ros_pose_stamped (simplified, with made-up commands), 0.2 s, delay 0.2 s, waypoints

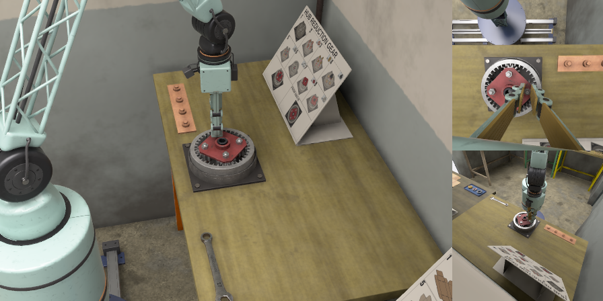R 256 -519 897, 0 0 -100, 99 -15 0, 17. Camera -1043 -289 1938, 74 -15 -65, -21 -98 -1
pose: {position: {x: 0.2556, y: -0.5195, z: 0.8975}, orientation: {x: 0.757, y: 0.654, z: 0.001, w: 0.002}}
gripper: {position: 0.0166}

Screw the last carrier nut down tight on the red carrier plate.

pose: {position: {x: 0.2590, y: -0.5223, z: 0.8975}, orientation: {x: 0.965, y: 0.262, z: 0.000, w: 0.002}}
gripper: {position: 0.0127}
